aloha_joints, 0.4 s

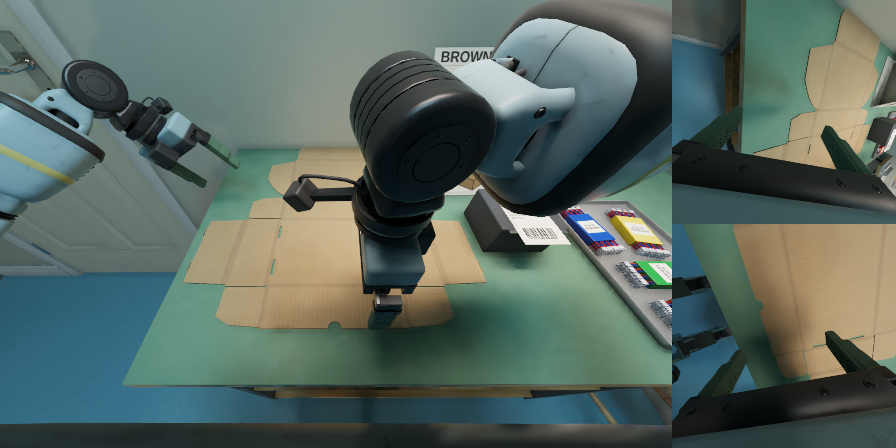R joints 139 23 -87 122 104 -90 9, 374 -49 106, 3 0 -100, 100 0 3, 110. L joints 106 44 -54 75 95 -87 24, 643 266 73, 14 -52 -84, -9 -85 51, 110. Torso joints 291. Base. Head 0 50. Camera 226 0 387, 65 0 -76, 0 -100 0
[1.847, 0.769, -0.935, 1.306, 1.666, -1.514, 0.411, 1.00, 2.422, 0.405, -1.522, 2.137, 1.819, -1.579, 0.163, 1.00, 0.291, 0.000, 0.000, 0.000, 0.002, 0.868]

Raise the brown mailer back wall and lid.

[2.044, 0.555, -1.201, 1.182, 1.527, -1.472, 0.563, 1.00, 2.420, 0.405, -1.523, 2.138, 1.817, -1.577, 0.164, 1.00, 0.292, 0.000, 0.000, 0.000, 0.002, 0.868]
